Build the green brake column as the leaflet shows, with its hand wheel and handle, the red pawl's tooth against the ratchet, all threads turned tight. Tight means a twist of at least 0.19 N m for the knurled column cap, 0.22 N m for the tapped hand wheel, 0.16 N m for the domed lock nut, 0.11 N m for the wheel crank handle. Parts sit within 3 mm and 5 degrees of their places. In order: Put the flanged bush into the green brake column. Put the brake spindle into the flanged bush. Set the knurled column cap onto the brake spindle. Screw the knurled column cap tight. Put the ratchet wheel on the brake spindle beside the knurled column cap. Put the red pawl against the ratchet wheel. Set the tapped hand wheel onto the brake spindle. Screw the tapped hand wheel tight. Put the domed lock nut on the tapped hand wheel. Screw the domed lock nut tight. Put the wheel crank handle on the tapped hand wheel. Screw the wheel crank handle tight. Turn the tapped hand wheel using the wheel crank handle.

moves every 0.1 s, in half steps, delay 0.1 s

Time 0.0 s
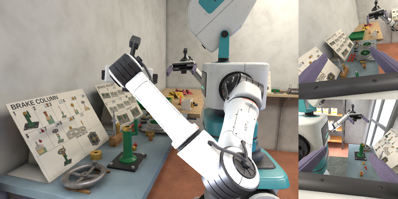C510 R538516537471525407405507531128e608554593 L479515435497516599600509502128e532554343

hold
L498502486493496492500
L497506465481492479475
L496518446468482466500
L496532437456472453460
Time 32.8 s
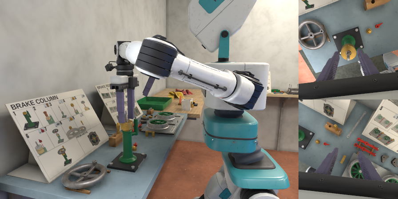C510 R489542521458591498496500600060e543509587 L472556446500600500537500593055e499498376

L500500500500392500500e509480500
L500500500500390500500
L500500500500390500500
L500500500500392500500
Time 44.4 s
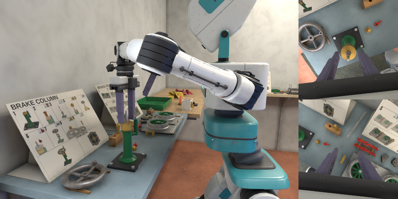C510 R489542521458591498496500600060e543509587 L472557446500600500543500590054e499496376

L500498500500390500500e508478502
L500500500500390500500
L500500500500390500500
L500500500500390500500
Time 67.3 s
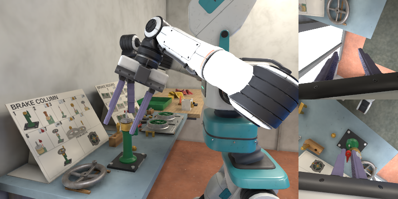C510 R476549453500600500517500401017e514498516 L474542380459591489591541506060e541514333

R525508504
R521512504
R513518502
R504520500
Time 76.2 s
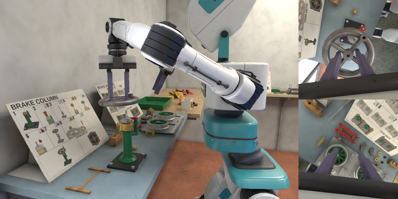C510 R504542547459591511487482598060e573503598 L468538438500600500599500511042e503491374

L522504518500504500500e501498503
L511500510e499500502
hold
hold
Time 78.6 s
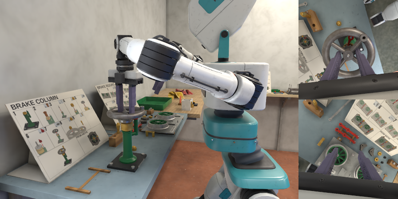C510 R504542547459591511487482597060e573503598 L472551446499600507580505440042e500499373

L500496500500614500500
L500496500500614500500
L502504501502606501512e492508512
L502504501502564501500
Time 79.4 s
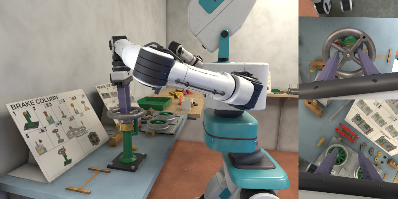C510 R504542547459591511487482598060e573503598 L472551446506600505486505401054e497503376

L501462503497500505460
L503462517496500504460e502466523
L503474530496500504460e501458534
L503490538495500506500e498470535
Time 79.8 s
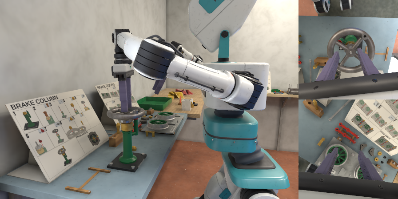C510 R504542547459591511487482598060e573503598 L473545449503600502486503401054e497498379

L506500537497500505460e495486531
L503502521499500502469
hold
hold
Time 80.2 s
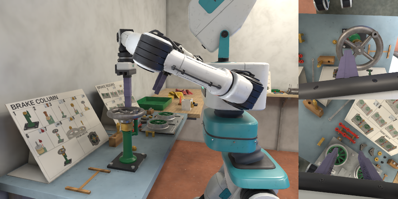C510 R504542547459591511487482598060e573503598 L473544455500600500486500401000e497494385

hold
L502500501
hold
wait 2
L498516499
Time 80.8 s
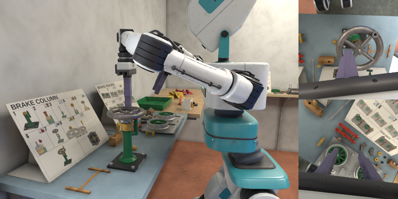C510 R504542547459591511487482598060e573503598 L473544455500600500486500401000e497494385

L498532499
L498538499
L503532499
L513520497
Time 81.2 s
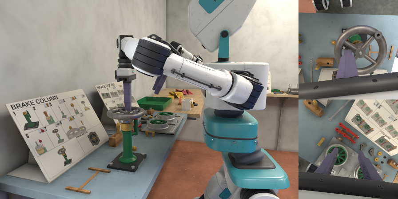C510 R504542547459591511487482598060e573503598 L473551455500600500486500401000e496497384

L524506492
L534500477500498500500
L542500461498496499500
L529498447498496499500
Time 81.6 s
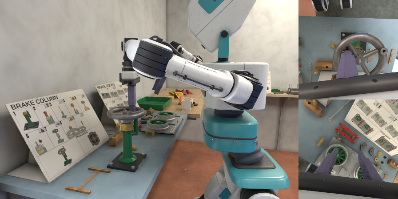C510 R504542547459591511487482598060e573503598 L479552451500600500487500401000e497498380

L505498442501496498500
L482500442499494497500e520506456
L465500449498494499500
L449498472500496500500
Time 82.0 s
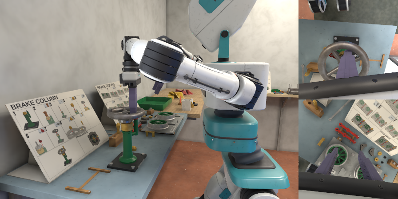C510 R504542547459591511487482598060e573503598 L478552439500600500490500400000e501499370

L441500493498496499500
L440500512497494501500
L444500530499494502500
L465502547499496502500
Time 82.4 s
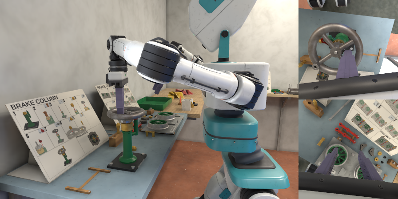C510 R504542547459591511487482598060e573503598 L466552439501600500494500400000e499500372

L486500555501496503500
L507500557501496503500
L524498559502496501500
L544500542500494500500e500486518
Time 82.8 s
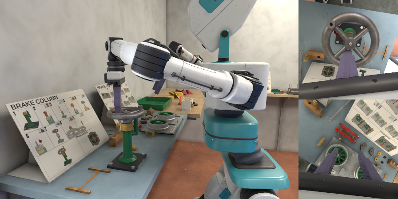C510 R504542547459591511487482597060e573503598 L465552451500600500497500400000e495499383

L555500521
L559500498502496501500
L562498484501496498500
L543498463501494498500
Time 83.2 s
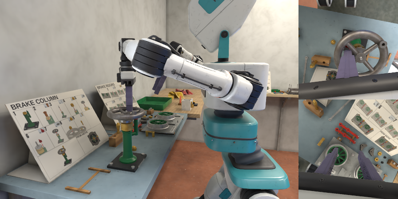C510 R504542547459591511487482598060e573503598 L476552454499600500501500400000e496497383

L528500449501494498500
L507500441
L489500438498496499500
L467500445498494499500
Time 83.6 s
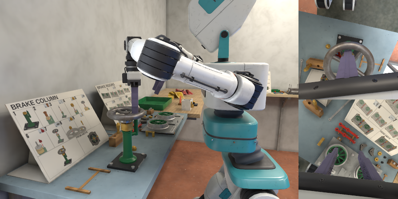C510 R504542547459591511487482598060e573503598 L480552443499600501504501400000e500499373

L450500466e505502489
L443500489498496499500
L437500504497494501500
L446502527500494500500
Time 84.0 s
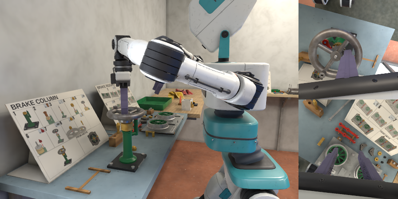C510 R504542547459591511487482598060e573503598 L470552437500600500508500400000e501500370

L461502546
L483498556499496502500
L501498561501494503500
L521498560
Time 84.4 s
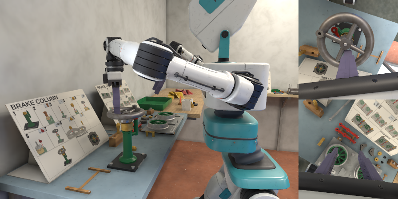C510 R504542547459591511487482597060e573503598 L464552447501600500511500401000e497499380

L540500545500496500500
L553500524500494500500
L558500505e508490484
L561500486503496499500e514490467
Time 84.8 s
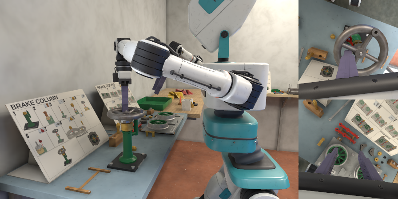C510 R503542547459591511487482598060e573503598 L472552455500600500515500401000e495498385

L548498466
L530500450501496498500
L509500442498494499500
L492500436496494498500
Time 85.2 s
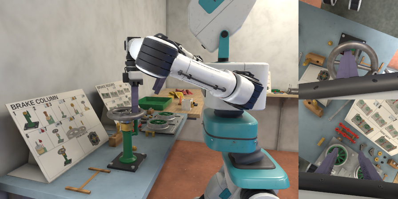C510 R504543547459591511487482598060e573503598 L481552447499600501518501402000e499497376

L472500445
L454502463499496497500
L445500484498494499500
L440500503499494502500
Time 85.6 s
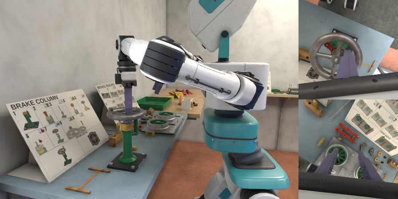C510 R504542547459591511487482598060e573503598 L474552437501600500521500402000e502500369

L444502523500496500500
L461502543500496500500e479490550
L477498555499496502500
L495498563501496503500
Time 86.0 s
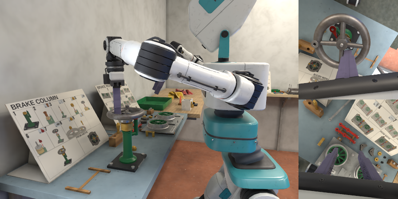C510 R504542547459590511487482597060e573503598 L464552443501600499525499403000e498499376

L517500560501494503500
L537500546501494503500
L551498528502496501500
L558500509502496501500
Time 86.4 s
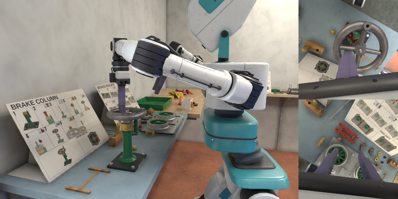C510 R504542547459591511487482598060e573503598 L468552454499600499529499404000e495497385

L563500491500496500500
L549498469500496500500
L533500452501496498500
L514500442499496497500e523502446
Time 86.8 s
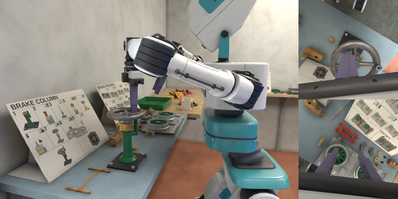C510 R504542547459591511487482598060e573503598 L480552451498600501531501405000e497497380

L499500435497494496500
L475500447
L457502461498496499500
L445500479498494499500
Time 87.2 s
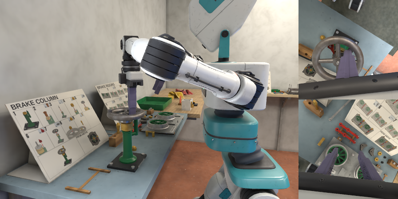C510 R504542547459591511487482598060e573503598 L477552439500600500534500406000e502498369

L438500494499494502500
L449502512500496500500
L465500525500496500500
L480500526499496502500
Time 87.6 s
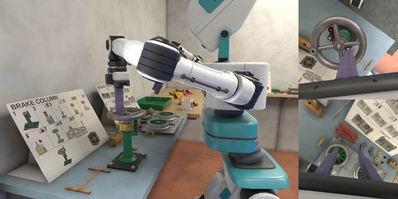C510 R504542547459591511487482597060e573503598 L466552439501600500538500408000e500500372

L487500522501496503500
L491500518501494503500
L496500512
L500498504500498500500
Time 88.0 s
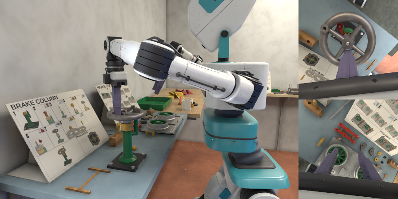C510 R504542547459591511487482598060e573503598 L464552443500600500541500409000e497499377

L499498502500498500500
L499500502
hold
L500496500
L504478497
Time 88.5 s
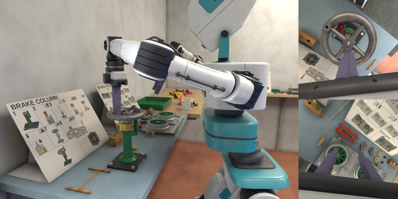C510 R504542547459591511487482598060e573503598 L464552444500600500542500409000e497499378

L511458496500502500526
L523456503500506500500e511474501
L532468512500510500540
L524484510500506500540
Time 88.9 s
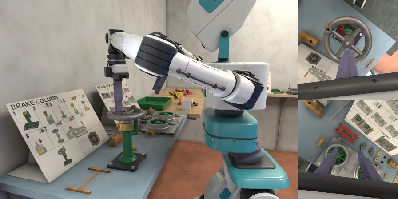C510 R504542547459591511487482598060e573503598 L466545444500600500540500408000e499495378

L508494502500502500539
L501500498
hold
hold
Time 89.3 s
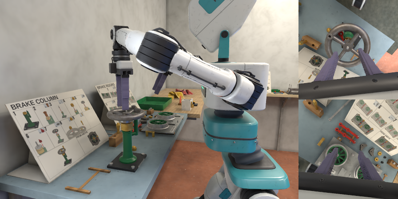C510 R504542547459591511487482598060e573503598 L469543445500600500537500407060e499494378

L502502501
L509508504
L516516508
L514524507
L507532504
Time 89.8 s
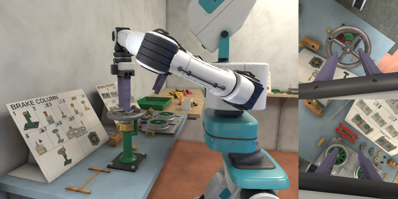C510 R504542547459591511487482598060e573503598 L471545446500600500537500407060e499495378

L502532501
L501526498500500500460
L500516500500500500460
L500506500500500500460
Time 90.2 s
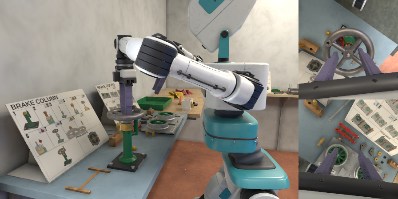C510 R504542547459591511487482598060e573503598 L472551446500600500537500407060e498497377

L500502500500500500460
L500502500500500500490
L500502500500500500490
L500502500501500498490
hold
L500502500500500500500
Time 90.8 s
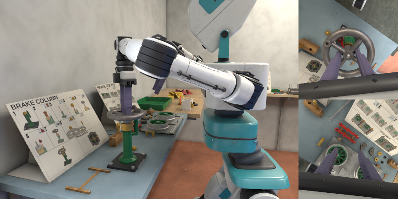C510 R504542547459591511487482598060e573503598 L472552446500600500537500407043e498498377

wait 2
L498502508
L497502514
L498502521
L498502526504506502500
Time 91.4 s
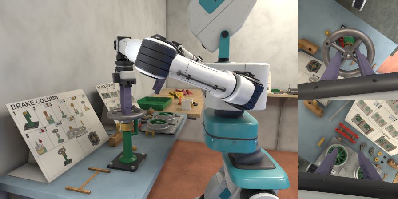C510 R504542547459591511487482597060e573503598 L472552446500600499538499407043e498498378

L497502528506524501500
L495502527508542502500
L495502527508548502500
L495502527509546500500
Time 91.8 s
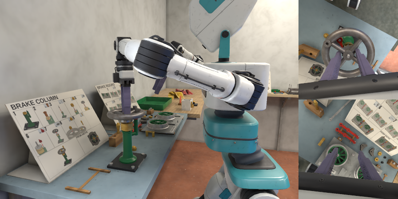C510 R504542547459590511487482597060e573503598 L472552446501600496522496403042e497498380

L495502527509544500500e498504499
L495502527508542502500
L497502528508540502500
L495502527508536502500
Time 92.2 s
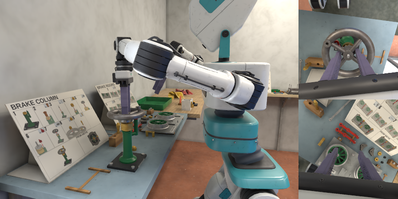C510 R504542547459590511487482597060e573503598 L472552447501600496491496400042e496499381

L495502527508532502500
L495502527508526502500
L496502530508516502500
L496502530508510502500
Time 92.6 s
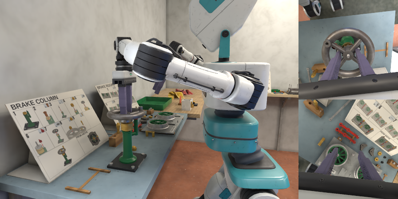C510 R504542547459590511487482597060e573503598 L472552446501600496471497404042e496500380

hold
hold
L497502519508504502500
L499502511508502502500
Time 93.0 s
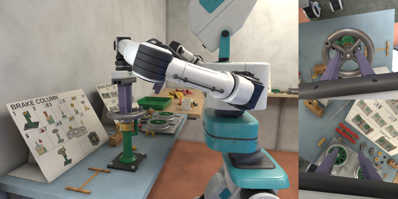C510 R504542547459590511487482597060e573503598 L472552446501600496469497405042e496500380

L500502504507500504500
L500502500505498503512
L500502500
hold
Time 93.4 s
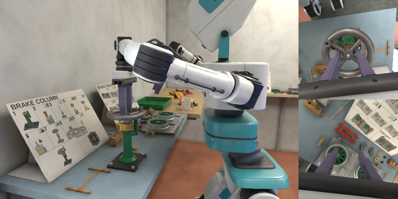C510 R504542547459591511487482598060e573503599 L472552446500600499470499405042e497500378

R498500499 L501500498
hold
R500500500 L499500502
L499496502
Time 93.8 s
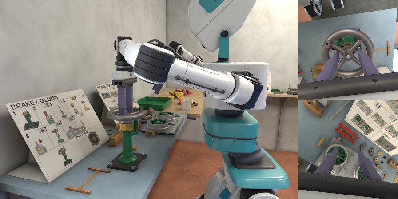C510 R504542547459591511487482598060e573503598 L472552446500600500470500405054e497501377

L499474502
L500452500500496500500
L505444507499486502500e510462512
L512448517500470504500e517446515
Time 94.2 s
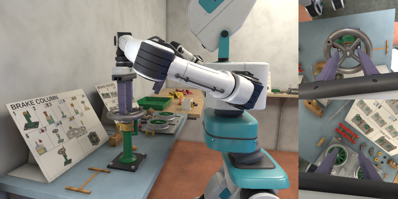C510 R504542547459591511487482598060e573503598 L472547446500600500471500404054e497498378

L522458531499446506500e518444522
L530472542500428509496e513452531
L533486546502422510500e511460532
L529494544504418511493e511464532
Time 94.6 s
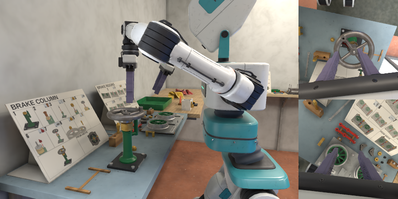C510 R504542547459591511487482598060e573503598 L477537452495600498509499400054e501487383

L526500542505418512500e512466535
L524504541507418513496e512468535
L521510538507418513500e512470533
L519516534509418513500e514472534
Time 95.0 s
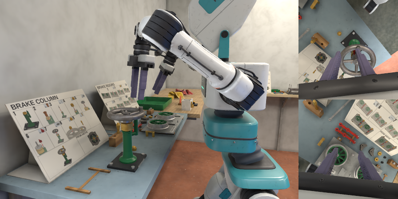C510 R504542547459591511487482598060e573503598 L483537462487599496565505425044e503479391

L515520532511418514500e515474532
L513522531513418513500e515474532
L510528530515420514500
L505532525516420517500
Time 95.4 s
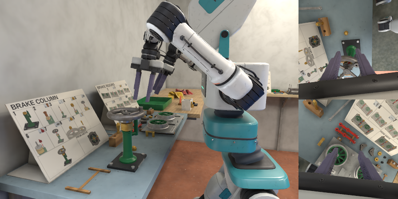C510 R504542547459591511487482598060e573503598 L486541469481598493596518478044e507473399

L501536521518420518500
L500538518519420516500
L497540514521422517500e519482534
L494540513522422518500
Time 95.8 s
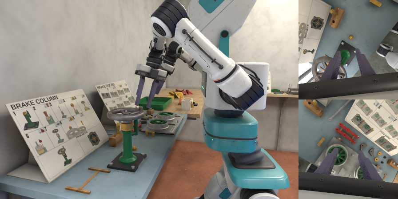C510 R504542547459591511487482598060e573503598 L487549474473596491587528540044e509469407

L493542510524422519500
R500500500 L490546506525422517500
L487548503527424518500
L486550502528424521500e519492543
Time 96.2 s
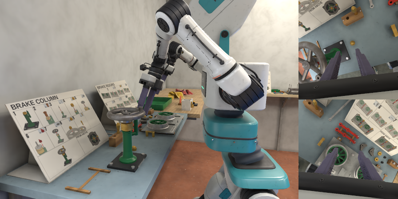C510 R504542547459591511487482598060e573503598 L485559476466593489545526585044e513466415

L482554500528424521500e519494547
L479558498529430519500
L476558495523444516500
L477556493517460511500e487522527
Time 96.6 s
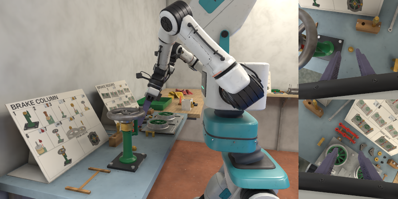C510 R504542547459591511487482598060e573503598 L481571476459590487488509599044e516466425

L479548494511480505500e470532510
L480540495504494502500e472530502
R500500500 L485530495e478524500
L490522497e480520499
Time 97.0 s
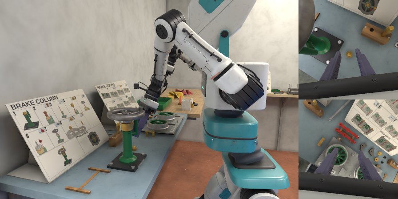C510 R504542547459591511487482598060e573503598 L476582475457589486469500595044e512472428

L495512497
hold
hold
hold
